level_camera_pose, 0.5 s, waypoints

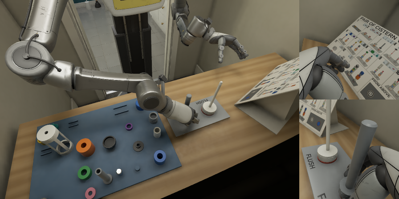R 125 562 347, 18 92 36, 89 0 -46, 44, tips 14 21 134, 26 80 135, 7 81 135, -11 44 71. L 375 467 602, 23 46 -86, -96 0 -26, 104, tips 9 10 133, 25 -112 135, 6 -113 135, -11 -113 131. Base. Camera 600, -3 79 61, 100 3 0
R531640337518592536589500454044t500500500i500500500m500500500r500500500 L594617401523546414404500474104t500500500i500500500m500500500r500500500 B500500500

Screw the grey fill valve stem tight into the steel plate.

R531640336495592540599500511044r500500499 L594617401523546414403500474104 B500500499
